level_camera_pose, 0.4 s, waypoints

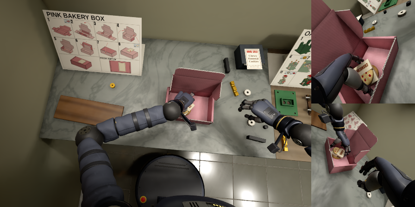R 383 778 173, -16 97 20, -59 -26 77, 22, tips 15 28 125, 24 65 125, 6 65 125, -10 40 66, -21 40 59. L 150 900 227, 0 100 0, -68 0 -73, 94, tips 15 8 124, 24 -102 126, 6 -102 125, -10 -40 64, -22 -39 58. Base. Camera 947, 1 97 26, 100 -1 0
R596694293484597520441474577022t500500500i500500500m500500500r500500500l500500500 L538725307500600500432500427094t500500500i500500500m500500500r500500500l500500500 B500500500

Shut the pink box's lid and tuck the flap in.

R596695293484597520441474577021t500500499i500500501m500499500l499500499 L533710299500600500432500427096t500503499i500498499m500497500r500500502l500500501
